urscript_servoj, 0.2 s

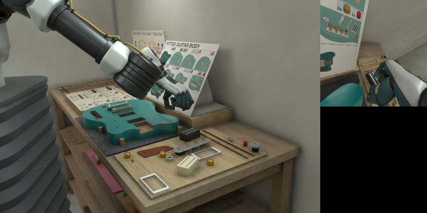R joints -16 50 109 16 -107 120, 273 -539 937, 0 0 -100, -33 -94 0, 15, tips 17 26 106, 17 68 108, 6 43 74, -10 40 66, -21 39 60. Torso joints 457. Base. Camera -728 -536 1272, 95 6 -30, 4 -100 -7
servoj([-0.2764, 0.8798, 1.9083, 0.2836, -1.8675, 2.0961])
rq_move(216)
set_thumb([0.017, 0.026, 0.106])
set_index([0.017, 0.068, 0.108])
set_middle([0.006, 0.043, 0.074])
set_ring([-0.010, 0.040, 0.066])
set_little([-0.021, 0.039, 0.060])
set_torso([0.457])
set_base([0.000, 0.000, 0.0000])

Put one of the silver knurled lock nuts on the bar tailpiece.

servoj([-0.3405, 1.0238, 1.8295, 0.4853, -1.8152, 2.3037])
rq_move(217)
set_index([0.017, 0.068, 0.107])
set_middle([0.006, 0.044, 0.074])
set_little([-0.021, 0.038, 0.060])
set_base([0.000, 0.000, 0.0001])
